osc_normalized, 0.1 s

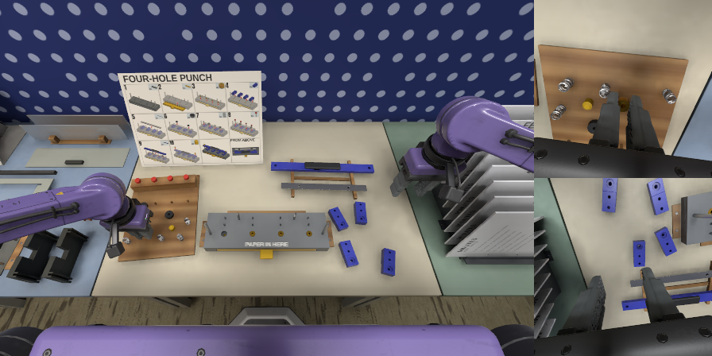R 409 -323 218, 0 0 -100, -1 100 0, 46. L 361 329 70, 0 0 -100, 0 100 0, 14. Base. Head 0 57. Camera 119 1 717, 54 0 -84, 0 -100 0

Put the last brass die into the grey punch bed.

[0.000, 0.000, 0.000, 0.000, 0.000, 0.000, 0.02, 0.009, -0.128, 0.065, 0.004, -0.004, 0.002, 1.00, 0.000, 0.000, 0.000, 0.000, 0.000]
